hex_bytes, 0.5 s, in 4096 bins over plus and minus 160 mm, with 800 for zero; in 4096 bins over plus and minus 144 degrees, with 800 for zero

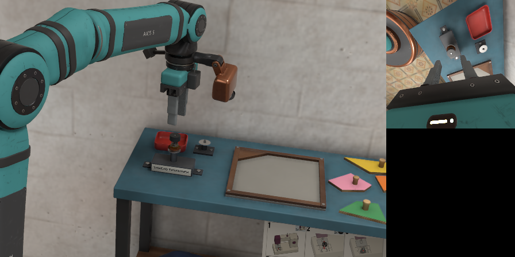R 9 640 1340, 0 100 0, 35 0 94, 46. Camera 787, 3 45 89, 100 -7 0

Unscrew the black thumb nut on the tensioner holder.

816807972802800AF5952
